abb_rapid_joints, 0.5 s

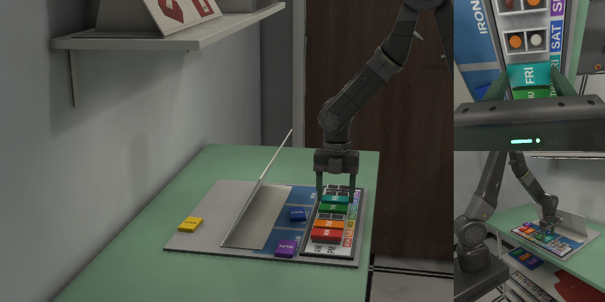R joints 6 37 102 0 40 -96, 468 -110 43, 0 0 -100, -100 1 0, 69. Torso joints 441. Base. Camera 350 1448 645, 24 -93 -29, -97 -24 -3
MoveAbsJ [6.3,37.2,102.3,0.2,40.2,-96.2], vmax, fine, tool0;
g_MoveTo 69.2;
Set_torso [440.5];
Set_base [0.0,0.0,0.0];

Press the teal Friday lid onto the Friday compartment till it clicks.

MoveAbsJ [6.3,39.0,102.5,0.2,38.3,-96.2], vmax, fine, tool0;
g_MoveTo 60.2;
